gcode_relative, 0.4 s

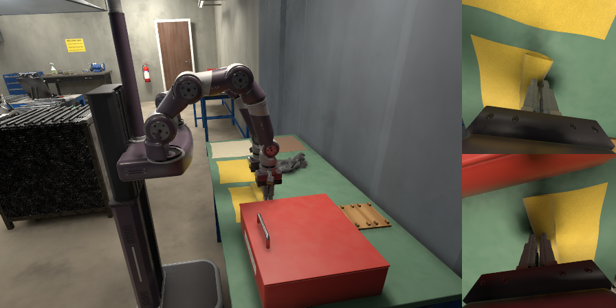R 434 -192 44, 0 0 -100, -100 2 0, 10. L 434 -73 44, 0 0 -100, 100 -1 0, 10. Base. Camera 182 -1056 631, 12 91 -40, 99 -14 -4

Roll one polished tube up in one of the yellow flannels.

T1 G91 G1 X-13.7 Y0.6 Z1.3 A0.0 B0.0 C0.0 S10.4
T2 G91 G1 X-13.3 Y0.0 Z0.3 A0.0 B0.0 C0.0 S9.9
